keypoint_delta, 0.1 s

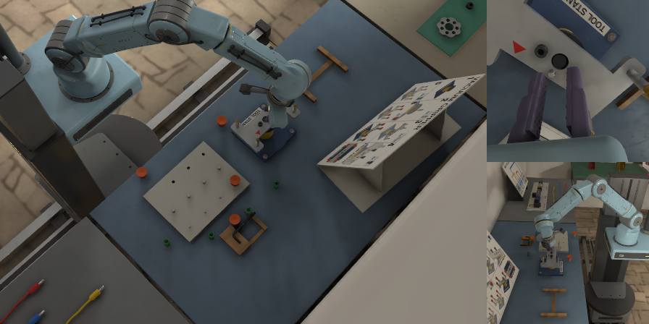R 94 1455 743, -26 97 4, -8 -6 99, 21. Base. Camera 2387, 2 93 37, 100 -2 0

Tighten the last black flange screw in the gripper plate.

R496498509523501490498502474 B500500500
